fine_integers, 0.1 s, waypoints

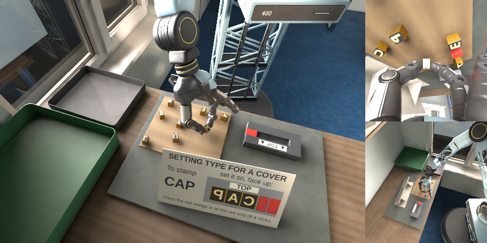R 563 -304 54, 33 30 -89, -62 78 4, 12, tips 0 -18 176, 30 114 166, 0 17 178, -30 106 171. Camera 928 -389 568, -59 3 -81, 3 100 1
56291,-30397,5408,-8818,25580,2579,1210,0,-1831,17593,3034,11361,16635,0,1709,17797,-3034,10551,17124

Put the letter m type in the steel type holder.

56100,-30559,5217,-8300,23967,3214,0,0,-1494,17440,3034,11437,16572,0,1112,17598,-3034,10681,17035
